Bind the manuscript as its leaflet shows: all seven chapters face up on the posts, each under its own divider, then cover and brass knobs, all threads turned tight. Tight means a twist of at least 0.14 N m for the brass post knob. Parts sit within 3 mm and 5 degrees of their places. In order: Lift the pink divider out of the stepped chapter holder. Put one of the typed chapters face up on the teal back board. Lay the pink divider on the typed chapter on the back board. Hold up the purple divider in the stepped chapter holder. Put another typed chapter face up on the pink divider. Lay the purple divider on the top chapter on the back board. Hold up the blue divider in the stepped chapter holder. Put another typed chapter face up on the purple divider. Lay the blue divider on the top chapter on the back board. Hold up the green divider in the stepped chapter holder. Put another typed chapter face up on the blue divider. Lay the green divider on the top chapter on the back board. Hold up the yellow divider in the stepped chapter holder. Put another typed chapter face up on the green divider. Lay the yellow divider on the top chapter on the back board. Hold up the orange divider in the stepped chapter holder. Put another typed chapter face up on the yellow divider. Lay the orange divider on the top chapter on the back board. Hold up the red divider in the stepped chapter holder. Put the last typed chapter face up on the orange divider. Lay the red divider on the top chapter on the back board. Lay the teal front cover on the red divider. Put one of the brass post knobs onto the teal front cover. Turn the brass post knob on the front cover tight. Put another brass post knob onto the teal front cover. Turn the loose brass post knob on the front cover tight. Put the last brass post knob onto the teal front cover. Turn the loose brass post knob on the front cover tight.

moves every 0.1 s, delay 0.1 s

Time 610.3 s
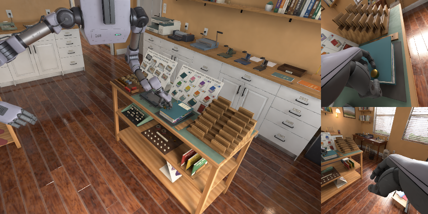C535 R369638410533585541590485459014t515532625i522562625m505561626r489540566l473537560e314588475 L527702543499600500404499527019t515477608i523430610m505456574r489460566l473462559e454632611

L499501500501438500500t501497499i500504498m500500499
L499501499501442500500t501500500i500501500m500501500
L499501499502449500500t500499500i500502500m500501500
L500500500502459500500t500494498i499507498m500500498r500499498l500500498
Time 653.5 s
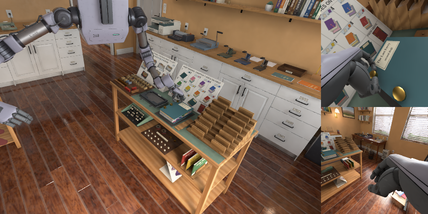C535 R365638410533585541590485458014t515532625i522562625m505561626r489540566l473537560e310588476 L554702567500600501400500493007t515470608i522441609m505455563r488457556l472460551e482625626

L500500501499558501500
L500500501499550501500
L501499501499541500500
L501500501499535500500
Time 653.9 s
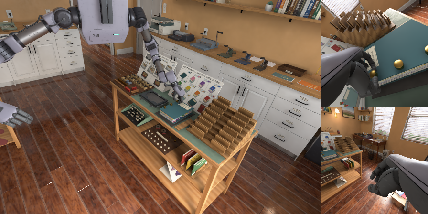C535 R365638410533585541590485458014t515532625i522562625m505561626r489540566l473537560e311588476 L553702567500600501426499567007t515470608i522441609m505455563r488457556l472460551e493612638

L501500501500533500500
L501500501500533500500
L501500501501532501500
L501500501501531501500
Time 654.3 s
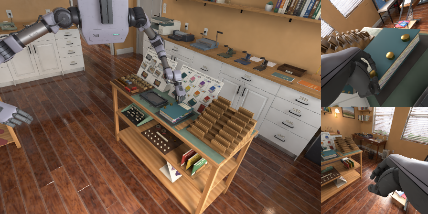C535 R365638410533585541590485458014t515532625i522562625m505561626r489540566l473537560e311588476 L553702567501600500466500594007t515470608i522441609m505455563r488457556l472460551e505604640

L501500500501533501500
L501500500500538501500
L500499500500544501500
L500499499500549501500
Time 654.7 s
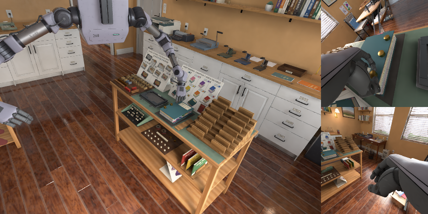C535 R365638410533585541590485458014t515532625i522562625m505561626r489540566l473537560e311588476 L553702567501600501514499599006t515470608i522441609m505455563r488457556l472460551e517599635

L500500499500555501500
L500500499500547501500t501492497i499507496
L500499499500525501500t501500500i500501500
Lt500501500i500499500
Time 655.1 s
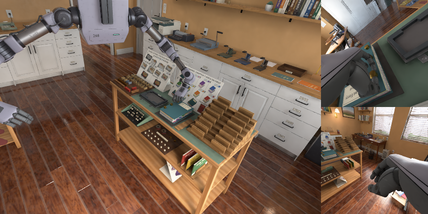C535 R365638410533585541590485458014t515532625i522562625m505561626r489540566l473537560e310588476 L553702568501600500575500567007t515470608i522441609m505455563r488457556l472460551e520608622

L501499498
L502498498501486500500t500498499
L502498499501463500500t500498499
L502497501500449500500t500502499i501497500
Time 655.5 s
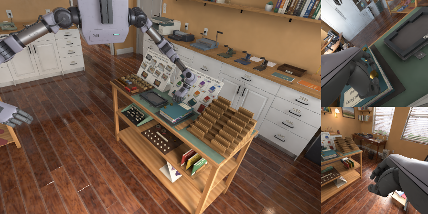C535 R365638410533585541590485458014t515532625i522562625m505561626r489540566l473537560e310588476 L553702567501600500575500566010t515472609i522440609m505455563r488457556l472460551e521608621

L502498501499448500500t500506499i501491500m500501504r500502503l500501503
L501500501499452500500t500508501i501489500m500502507r500501505l500501504
L500500501499458500500t500504500m500502507r500501505l500501504
L499500501499465499500t501500500i500498500m500500506r500501506l500501505
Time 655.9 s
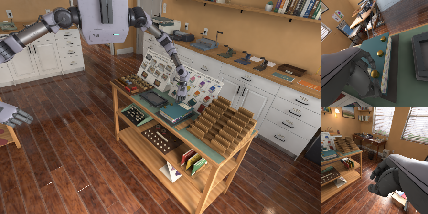C535 R365638410533585541590485458014t515532625i522562625m505561626r489540566l473537560e310588476 L554701568500600501513499599019t515478608i523431609m505456567r488458558l473461553e518598634

L499500500499469499500t500498499i500501500m500499504r500501505
L499500500499470499500t500499500m500499503r500501504l500501503
L499500500500470499500i500501500m500500502r500501502
L499500500500469499500
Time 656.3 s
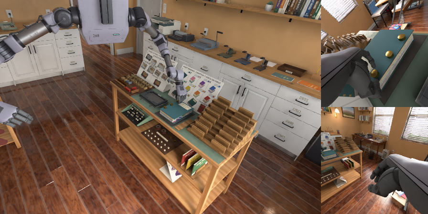C535 R365638410533585541590485458014t515532625i522562625m505561626r489540566l473537560e310588476 L554701568499600500466499594020t515477608i523429609m505456573r489459565l473462558e507602640

L499500500500467499500l500500501
L499501501500466499500
L500501501500457499500
L500501501500446499500
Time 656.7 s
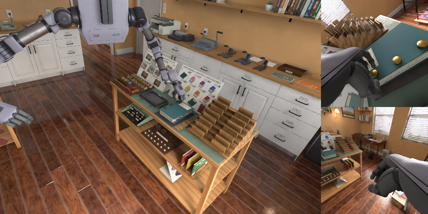C535 R365638410533585541590485458014t515532625i522562625m505561626r489540566l473537560e310588476 L553701568499600500428499569019t515477609i523430609m505457574r489460566l473462559e495610640

L499501500500439499500
L499500499501437499500t500499500i500501500
L499500499501437500500
L498501499501439500500t501494498i500505498m500500499r500500499l500500499
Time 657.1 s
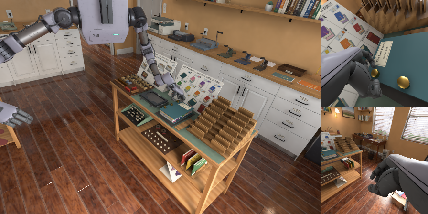C535 R365638410533585541590485458014t515532625i522562625m505561626r489540566l473537560e310588476 L553701569499600499400499493019t515477609i523430609m505457574r489460566l473462560e482623628

L498502500501446500500t500498500i500502500m500500501r500500501l500501500
L498502499502454501500t500497499i500504499m500500499r500500499l500500499
L499501500502466501500t500503501i500499501m500500501r500500501l500500501
L500500499501477501500t500501500i500501500m500499500l500499500
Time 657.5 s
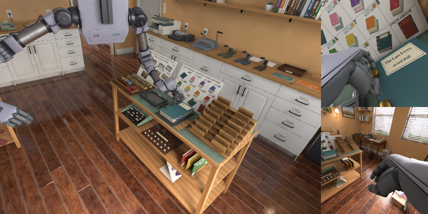C535 R365638410533585541590485458014t515532625i522562625m505561626r489540566l473537560e310588476 L553702568500600499434499425014t516474608i523434609m505457574r489460566l473463559e483633609

L499500500501487501500t500496499i499505499m500500498r500500499l500500499
L500500500t500498500i500502500m500501500r500499500l500501500
L500501501501499500500t500496501i500504501m500500501r500500501l500500501
Lt500497501i500498501r500500501l500500501
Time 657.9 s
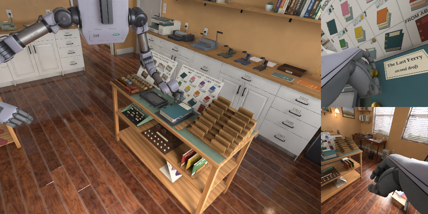C535 R365638410533585541590485458014t515532625i522562625m505561626r489540566l473537560e310588476 L553702568500600500452500412011t516472607i522436609m505457573r489460565l473463559e485634604

hold
Lt500498498i499504498m500500499r500500499l500500499
L500500500t501493496i499511495m500500497r500500497l500500497
L499500500t501490495i499512494
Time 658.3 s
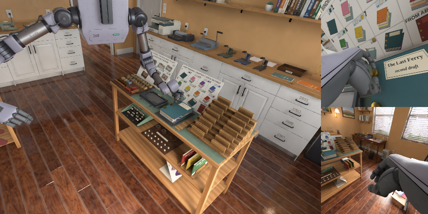C535 R365638410533585541590485458014t515532625i522562625m505561626r489540566l473537560e310588476 L553702568500600500453500412009t516470608i522436609m505456574r489460566l473463560e485634604

L498499499t501493497i499508496m500500497r500500497l500500497
L498499499t501491497i499510496m500500497r500500497l500500498
Lt501490497i499511495m500500497r500500497l500500498
Lt502489496i499513494m500500497r500500497l500500498
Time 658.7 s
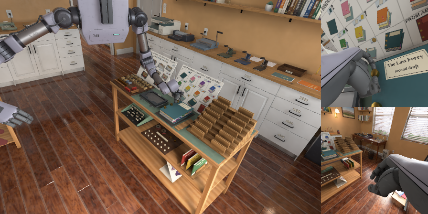C535 R365638410533585541590485458014t515532625i522562625m505561626r489540566l473537560e310588476 L552702568500600500453500412007t515469607i522438609m505456570r489460562l473463556e485634604

Lt502487494i499514492m500500497r500499497l500499498
L499500499500502500500m500500497l500499498
L500500500499522500500m500500497r500499497l500499498
L501500501499545501500t502488495m500500497l500499498
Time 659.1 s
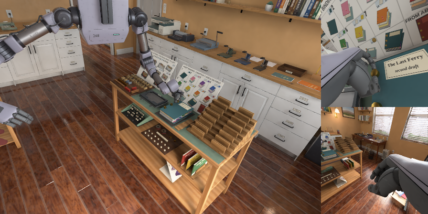C535 R365638410533585541590485458014t515532625i522562625m505561626r489540566l473537560e310588476 L552702568500600500452500412006t515468607i522438609m505456566r488459558l473462553e485634604

L502500502500559500500
L502500501500562500500m500499498r500499499l500499499
L502499501500562500500
L502499500499563500500
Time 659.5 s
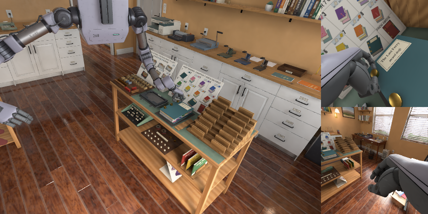C535 R365638410533585541590485458014t515532625i522562625m505561626r489540566l473537560e310588476 L553702569499600501405500467007t515469608i522439609m505456563r488458556l472461551e481628621

L502500500499561500500
L502500499499560500500
L501499499499550500500
L501499499499539500500
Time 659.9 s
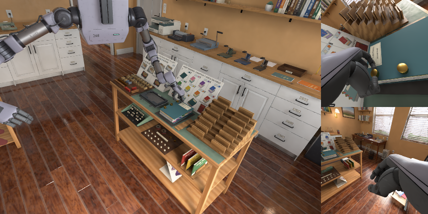C535 R365638410533585541590485458014t515532625i522562625m505561626r489540566l473537560e311588476 L554702569500600501410499544007t515469608i522439609m505455563r488458556l472460551e490614637

L501499499499533500500
L501499500500532500500
L501500500500531500500
L501500499500531501500
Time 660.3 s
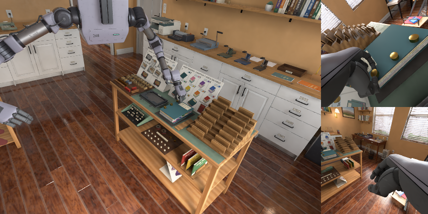C535 R365638410533585541590485458014t515532625i522562625m505561626r489540566l473537560e311588476 L554702568500600500452500588007t515469608i522439609m505455562r488458556l472460551e501606640

L501500499501530501500
L501499499501531501500
L501500499500536501500
L500499499500543501500
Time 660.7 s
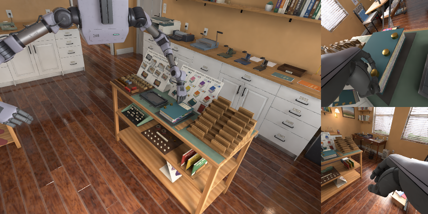C535 R365638410533585541590485458014t515532625i522562625m505561626r489540566l473537560e311588476 L554702568501600501488499599007t515469608i522439609m505455562r488458556l472460551e515599637

L500499498500549500500
L500499498500555500500
L500499498500553501500t502492497i499509496
L500499498500534501500t501498499i500502499
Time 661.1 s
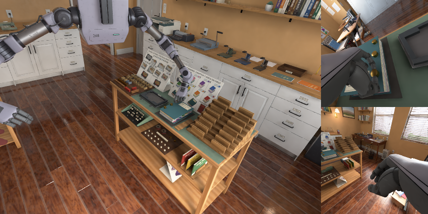C535 R365638410533585541590485458014t515532625i522562625m505561626r489540566l473537560e310588476 L554702567501600500558499581007t515469608i522439609m505455562r488458556l472460551e520605626

L500499499t500501500i500499500
hold
L500499500500492500500
L500498501500470500500
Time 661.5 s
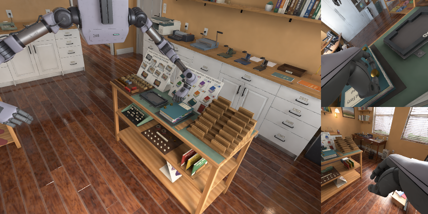C535 R365638410533585541590485458014t515532625i522562625m505561626r489540566l473537560e310588476 L554702567501600500579500561010t515471608i522437609m505455562r488458556l472460551e521610619

L500498502500451500500t499502500i500498500
L499499503500448501500t500506500i501493500m500501503r500501502l500501502
L500500502500451500500t500509501i501491500m500501507r500501505l500501504
L500500501500456500500t501505500i501495500m500502507r500501506l501502505
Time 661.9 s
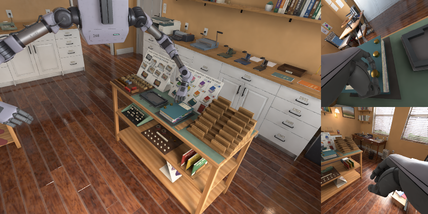C535 R365638410533585541590485458014t515532625i522562625m505561626r489540566l473537560e310588476 L554701567500600501535499594013t515473608i523434609m505455563r488458556l472461552e520601631

L499500500499463499500t500501500i500499500m500500506r500501506l500501505
L499500500498469499500t500499500m500500505r500501505l500501504
L499500500499470499500t500499500
L500500501500469499500m500500502
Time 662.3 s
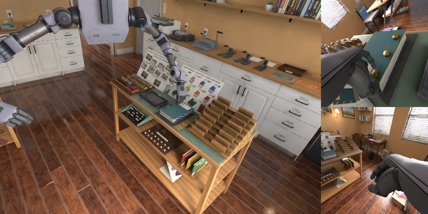C535 R365638410533585541590485458014t515532625i522562625m505561626r489540566l473537560e310588476 L554701568499600501480499598020t515478608i523430609m505457572r489460564l473462558e512600639

L499500499499469499500m500500501r500500501l500500501
L499500500499468499500
L499501500500467499500
L499501501501460499500
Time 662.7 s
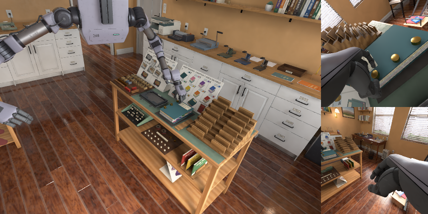C535 R365638410533585541590485458014t515532625i522562625m505561626r489540566l473537560e310588476 L554701568499600500439499579019t515477608i523430609m505457574r489460566l473463559e498607640

L499501501500448499500
L499500500500440498500
L499500500501438499500
L499500499501439499500t500499500
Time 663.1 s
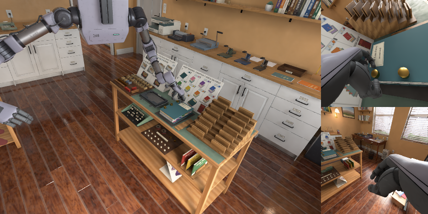C535 R365638410533585541590485458014t515532625i522562625m505561626r489540566l473537560e310588476 L554701569499600500402499522019t515477608i523430609m505457574r489460566l473463559e486618634

L499501499501437500500t501496499i500504499m500500499r500500499l500500499
L498502499501443500500t500499500i500501500m500500501r500500501l500499500
L499501499501452500500t500499500i500502500m500499500r500501500l500499500
L499501500502463501500t501493499i500506498m500500498r500500498l500500499
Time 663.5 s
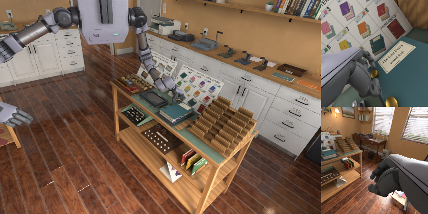C535 R365638410533585541590485458014t515532625i522562625m505561626r489540566l473537560e310588476 L553702568500600498420499440016t516475608i523432609m505457574r489460566l473462559e481631614

L499501500502473501500t500501500i500500501m500500499r500500499l500501500
L499501500501484501500t500498499i500503499
L499500500501493501500t500493498i499507498m500500498r500500498l500500498
Lt501487496i499513494m500500497r500500497
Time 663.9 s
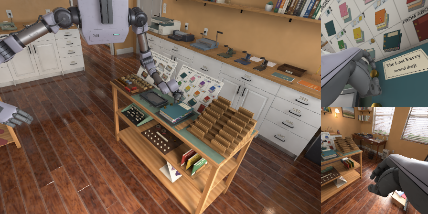C535 R365638410533585541590485458014t515532625i522562625m505561626r489540566l473537560e310588476 L553702568500600499451500413013t516473608i523434609m505457573r489460565l473463559e485634604

L500500500500499500500t500502501i500498501m500500502r500500502l500500501
Lt501498500i500503500m500500502r500500502l500500501
Lt501492497i499508497m500500498r500499499l500499499
Lt501487495i499512494m500500497r500500497l500500497
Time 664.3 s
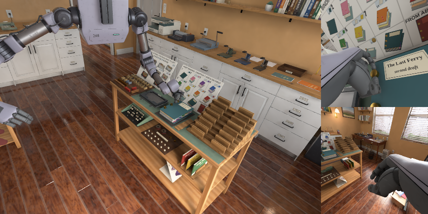C535 R365638410533585541590485458014t515532625i522562625m505561626r489540566l473537560e310588476 L553702568500600500453500412009t516471607i522437608m505457573r489460564l473463558e486634603

L500500500500516500500m500500497r500500497l500500498
L501500501500540500500t502486495i499513494m500500497r500500497l500500498
L501501502500556500500m500500497l500500498
L501501502500561500500m500500497r500499497l500500498
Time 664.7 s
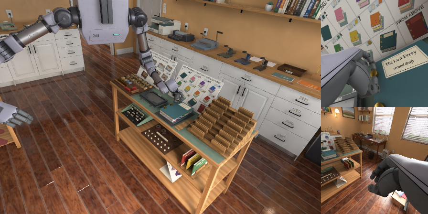C535 R365638410533585541590485458014t515532625i522562625m505561626r489540566l473537560e311588476 L553702568500600500432500427007t515469607i522438608m505456569r489460561l473462556e483633609

L501501501500561500500t503486494i499513493m500500497r500499497l500499498
L501501501500562500500
L501501501500562500500m500500497r500499498l500499498
L501501501499559501500
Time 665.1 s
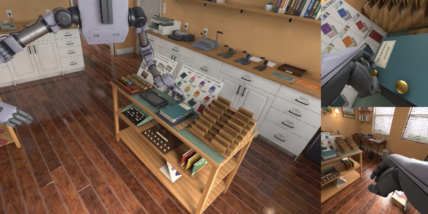C535 R365638410533585541590485458014t515532625i522562625m505561626r489540566l473537560e311588476 L554702568500600501400500506007t515470608i522439609m505456565r488459558l473461553e483622630

L501501501499554501500
L501501501499542500500m500499499r500499499l500499499
L501501500500535500500
L502501500500532500500
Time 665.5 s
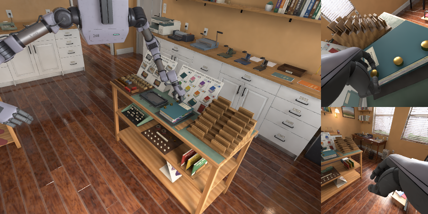C535 R365638410533585541590485458014t515532625i522562625m505561626r489540566l473537560e311588476 L554702568500600500432500573007t515470608i522438609m505456563r488457556l472461551e495610639

L502501501500531500500
L502501501501531500500
L502501500501530501500
L501501500501530501500
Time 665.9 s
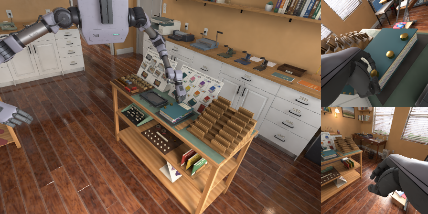C535 R365638410533585541590485458014t515532625i522562625m505561626r489540566l473537560e310588476 L554702568501600500470500595008t516470608i522438609m505455563r488457556l472460551e507602640

L501501500501534501500
L501501500500541501500
L501501499500547501500
L501501499500553500500
